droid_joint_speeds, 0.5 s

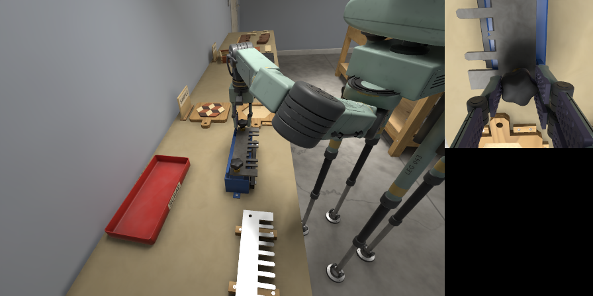R joints -24 113 75 122 62 89 -159, 498 -259 134, 0 0 -100, 84 -54 0, 36. Torso joints 617. Base. Camera 776 344 565, -22 -73 -65, -93 36 -8

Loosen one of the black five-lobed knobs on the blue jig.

[0.00, 0.00, 0.00, 0.00, 0.00, 0.00, -0.01, 0.61, 0.000, 0.000, 0.000, 0.000]
